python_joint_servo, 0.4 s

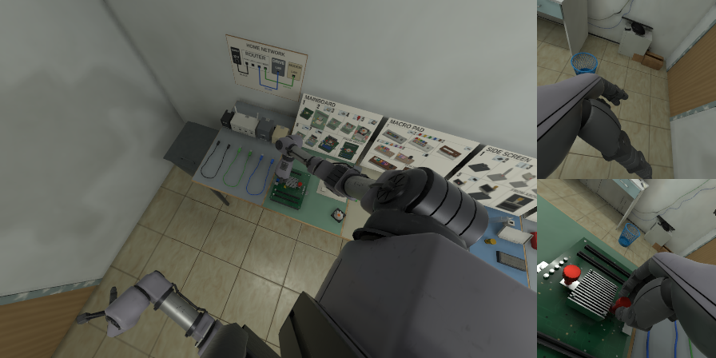R joints 9 24 60 58 -90 -121, 332 -394 70, 0 -1 -100, -23 97 -1, 13, tips 15 34 124, 22 62 125, 5 61 125, -11 41 61, -27 38 56. L joints 5 2 94 -35 -81 149, 500 404 282, 75 17 -65, 52 -75 41, 96, tips 15 12 123, 26 -105 124, 5 -106 125, -16 -106 122, -40 -102 103. Torso joints 704. Base. Camera 193 -45 991, 21 -29 -93, -81 -59 0
right.servo_j([0.156, 0.425, 1.047, 1.004, -1.567, -2.117])
right.gripper.move(0.013)
right.move_thumb(0.015, 0.034, 0.124)
right.move_index(0.022, 0.062, 0.125)
right.move_middle(0.005, 0.061, 0.125)
right.move_ring(-0.011, 0.041, 0.061)
right.move_little(-0.027, 0.038, 0.056)
left.servo_j([0.085, 0.029, 1.642, -0.606, -1.412, 2.598])
left.gripper.move(0.096)
left.move_thumb(0.015, 0.012, 0.123)
left.move_index(0.026, -0.105, 0.124)
left.move_middle(0.005, -0.106, 0.125)
left.move_ring(-0.016, -0.106, 0.122)
left.move_little(-0.040, -0.102, 0.103)
torso.move(0.704)
base.move(0.000, 0.000, 0.000)

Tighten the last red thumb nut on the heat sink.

right.servo_j([-0.177, 0.517, 1.394, 1.199, -0.979, -1.317])
right.gripper.move(0.000)
right.move_thumb(0.020, 0.067, 0.109)
right.move_index(0.021, 0.044, 0.119)
right.move_middle(0.005, 0.046, 0.118)
right.move_ring(-0.011, 0.042, 0.057)
right.move_little(-0.027, 0.039, 0.052)
left.servo_j([0.086, 0.029, 1.641, -0.607, -1.412, 2.599])
